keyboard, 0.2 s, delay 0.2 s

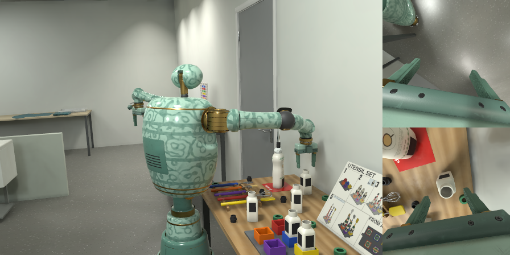R 600 539 1829, 1 100 1, 99 -1 15, 74. L -368 355 2356, 0 100 0, -65 0 76, 110. Base. Camera 1502, -1 16 99, 100 5 0

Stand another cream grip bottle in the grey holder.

R> d1 f29
